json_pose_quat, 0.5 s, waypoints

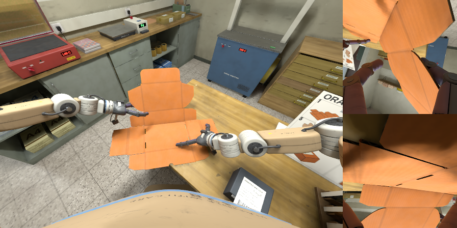R 404 -109 861, 58 41 -70, -57 82 1, 126, tips 0 -101 126, 0 104 128. L 488 147 959, 32 -80 -50, 80 51 -30, 61, tips 0 40 146, 0 -38 147. Base. Head 0 52. Camera 92 1 1431, 62 0 -79, 0 -100 0
{"right": {"position": [0.404, -0.109, 0.861], "rotation": [0.367, -0.276, 0.880, 0.119], "gripper": 0.126, "thumb": [0.000, -0.101, 0.126], "index": [0.000, 0.104, 0.128]}, "left": {"position": [0.488, 0.147, 0.959], "rotation": [0.355, 0.351, 0.793, -0.349], "gripper": 0.061, "thumb": [0.000, 0.040, 0.146], "index": [0.000, -0.038, 0.147]}, "base": [0.000, 0.000, 0.000], "head": [0.001, 0.901]}

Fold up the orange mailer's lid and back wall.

{"right": {"position": [0.402, -0.109, 0.852], "rotation": [0.365, -0.280, 0.880, 0.116], "thumb": [0.000, -0.100, 0.127], "index": [0.000, 0.098, 0.131]}, "left": {"position": [0.439, 0.146, 0.976], "rotation": [0.353, 0.516, 0.715, -0.312], "gripper": 0.057, "thumb": [0.000, 0.036, 0.146]}}
